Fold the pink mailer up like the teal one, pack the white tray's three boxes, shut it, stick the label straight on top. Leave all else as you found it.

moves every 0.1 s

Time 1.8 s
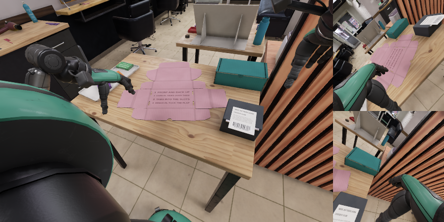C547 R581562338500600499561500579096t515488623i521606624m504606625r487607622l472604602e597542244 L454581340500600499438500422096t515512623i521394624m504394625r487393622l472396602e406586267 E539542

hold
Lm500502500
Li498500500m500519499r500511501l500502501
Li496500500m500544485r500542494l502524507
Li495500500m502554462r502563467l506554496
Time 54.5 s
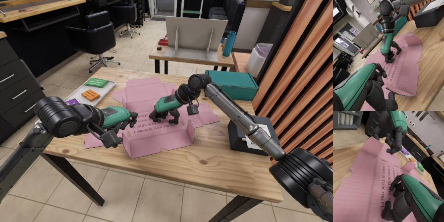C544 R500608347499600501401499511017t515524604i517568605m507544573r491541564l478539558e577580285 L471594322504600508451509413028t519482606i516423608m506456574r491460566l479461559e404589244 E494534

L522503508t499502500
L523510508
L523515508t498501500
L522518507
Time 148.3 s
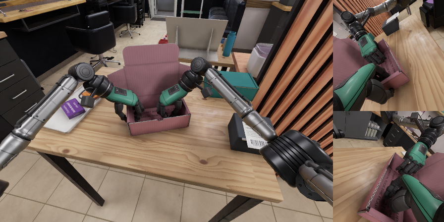C544 R505604351500600499402500478000t515542621i520554623m504557623r488561621l472563609e571572293 L468600344500600499403499474017t516466623i521435625m504434625r488434621l473436609e411574269 E494534

L499499502501500498500t501485495i500512496m500506498r500501500
Lt501484494i500512496m500506498r500501500l500502500
Lt501484494i499512497m500505499r500502500
Lt501483494i499511497
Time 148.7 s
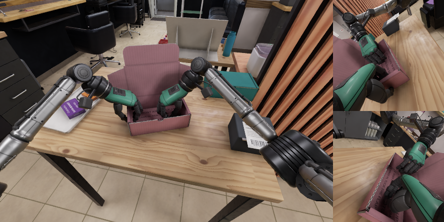C544 R505604351501600499402501478000t515542621i520554623m504557623r488561621l472563609e571572293 L468600344501600500403501474010t516464622i521440624m504439624r488436621l473439609e410575268 E494534

Lt501481493i499511496m500504499l500501500
Lt502479492i500512496m500505499r500502500l500502500
Lt502478491i500513495l500503500
L502498502t502478491i500512496m501504499r500502499l500503500
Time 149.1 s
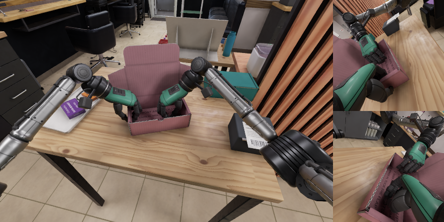C544 R505604351501600499402501478000t515541621i520554623m504557623r488561621l472563609e571572293 L468600344501600500403501474005t516462623i521443624m504441624r488438621l472440609e410575268 E494534

Lt502477489i499513495m501505498r500503499
Lt503475489i499514495
Lt503474488i499515494m500506498l501503499
Lt503472487i499516494
Lt502478490i499512495m500505498l500502499
L501500502t501492497i500504498m500501499l500501500
L500501502t500501500i500499500m500499500r500499500l500499500
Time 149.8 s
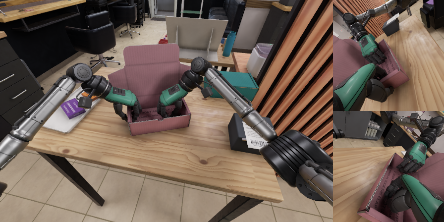C544 R505604351501600499402501478000t515541621i520554623m504557623r488561621l472563609e571572293 L468600344501600500403501475006t516463623i521443625m504442624r487440620l472441609e410575269 E494534

L499499502501499493500t500501500i500498500m500498500r500498500l500498500
L498497501503499487500t500501500i500498500m500498500r500497500l500497500
L498497500504500483500t500501500i500498500m500497500r500497500l500497500
L498496500504500483500t500502499i500497500m500497500r500497500l500496500
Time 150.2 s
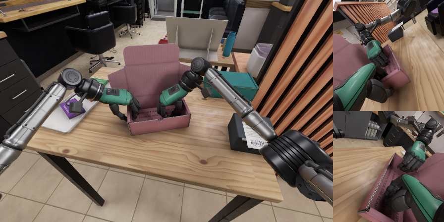C544 R505604351501600500402501478000t515541621i520554623m504557623r488561621l472563609e571572293 L468598344520598505405521475012t515466624i521440625m504439624r487437620l473437609e409578264 E494534

L498497501504500483500t500502499m500499500r500499500l500498500
L499497501504500484500r500501500
L499499501502500490500
Lt500499500
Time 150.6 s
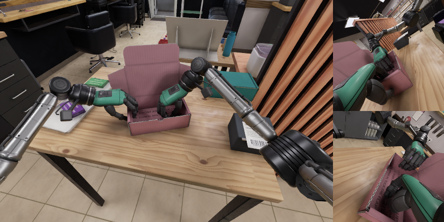C544 R505604351501600499402501478000t515541621i520554623m504557623r488561621l472563609e571572293 L468596344537592509411539476015t515468623i521438625m504438624r487437620l472435609e408582259 E494534

hold
L501501502500500500500
Lt500504501m500500501r500500501l500504500
Li500503500m500503501r500502501l500506500
L500502502i500503501r500503501l500502500
Li500503501m500504501r500504501l500500499
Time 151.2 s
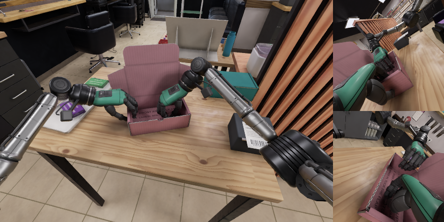C544 R505604351501600500402500478000t515542621i520554623m504557623r488561621l472563609e571572293 L468596344538592510411539477016t515471624i521441625m504441625r487440621l472438610e408582259 E494534

Li500504500m500505500r500504500
Li500506500m500505500r500505500
Li500506500m500506500r500506500
Li500506500m500501500r500500499
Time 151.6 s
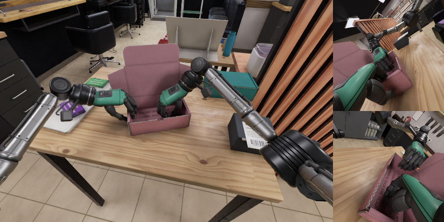C544 R505604351501600500402500478000t515542621i520554623m504557623r488561621l472563609e571572293 L468596344538592510411539477011t515472624i521445626m504446626r487444622l472437609e408583259 E494534

Lt501487497i500506497m500503498r501503499
Lt502475492i499513493m500506496r501504498l501501500
Lt504467486i499517491m500509495
Lr500506498
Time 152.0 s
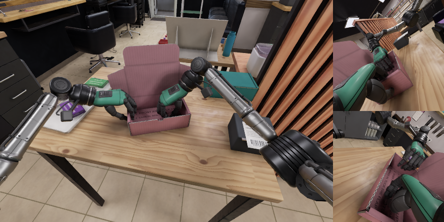C544 R505604351501600499402500478000t515542621i520554623m504557623r488561621l472563609e571572293 L468596344537592509411538477005t516467623i526448625m504446625r488444622l473438609e408582259 E494534

Lt503470486i496517492m501511494l500502500
Lt501469486m501511495
Lr501506497
L499501503t503470487r501507497l501502500
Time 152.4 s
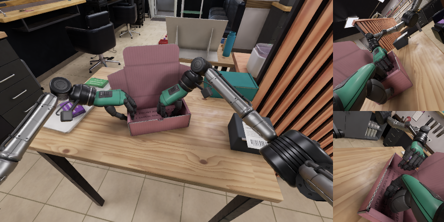C544 R505604351501600500402500478000t515542621i520554623m504557623r488561621l472563609e571573293 L468596344537592509410538477005t515466623i520447625m503446625r487444622l472438609e408582259 E494534

L499506504
L499512504
L499517503
L499521503498499501500l500503499
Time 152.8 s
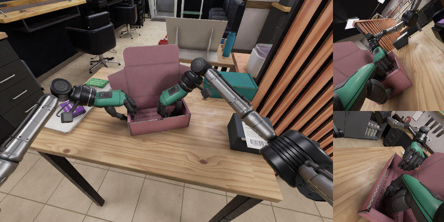C543 R505604352500600500402500478000t514542621i520554623m504557623r488561621l472563609e571573294 L468597344538592511411539478004t515466623i520447625m503446626r487444622l472438609e409583260 E494534

L500522503497499505500t504470486i499518492m502510495r501505498l500502499
L500522503496499509500
L500522503495499511500
L500522503494499511500
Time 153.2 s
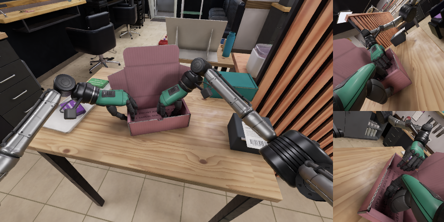C543 R505604352500600500402500478000t514542621i520554623m504557623r488561621l472563609e570573294 L468597345527596509407528477003t516464622i524446626m504445626r487443622l472438609e408581262 E494534

L500522503494499512500
L499523502494499512500
L499523502494499512500
L498524502494499513500
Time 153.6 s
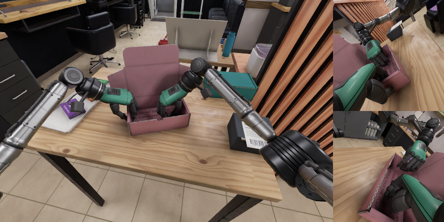C543 R504604352500600500402500478000t514542621i520554623m504557623r488561621l472563609e570573294 L468598345512599505404513475003t516464622i524447625m504446625r487444622l472440609e409577266 E494534

L498524502494500513500
L497524502494500512500
L496524501495499508500
L495523501496499505500
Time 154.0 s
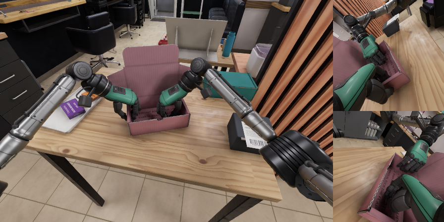C543 R504604352500600500402500478000t514542621i520554623m504557623r488561621l472563609e570573294 L468598345500600502403500475003t516465622i524447625m504446624r487445621l472440609e410574270 E494534

hold
hold
L495516501t502478492i497513494m501507497r501503499
L495509501t501492498i498505498m500503499r500501500
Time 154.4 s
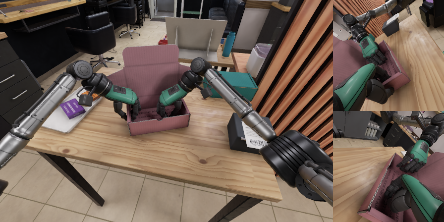C543 R504604352500600500402500478000t514542621i520554623m504557623r488561621l472563609e570573293 L468597345499600501403499475004t516466623i524447625m504446624r487445621l472440609e410574270 E494534

L496507501t500501500i500499500m500499500r500499500l500499500
L498505502
L498500502l500498500
L499493502t500500499i500501500m500501500r500499500
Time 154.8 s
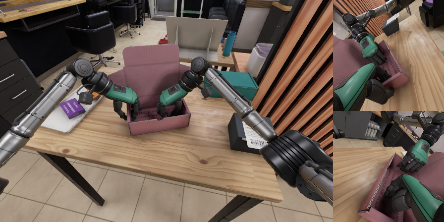C544 R505603351500600499402500478000t515542621i520554623m504557623r488561621l472563609e571573293 L468597344498600499403498474008t516467623i524444626m504443625r487443622l472438609e411573270 E494534

R503515500t501493502i501506502m500503502r500501500 L499485502t500504499i500497499m500497499r500497500l500496500
R503514500t500490503i501508503m500505502r500502500l500502500 L500478502t499510501i501487499m500487500r500488500l500490500
R502512500t500487503i501511503m499507502r500504500l500504500 L500477501t499514502i499482499m500487499r500483499l500488501
R502509500l500503500 L498479501500500498500t499509502i498485500m500487500r501490500
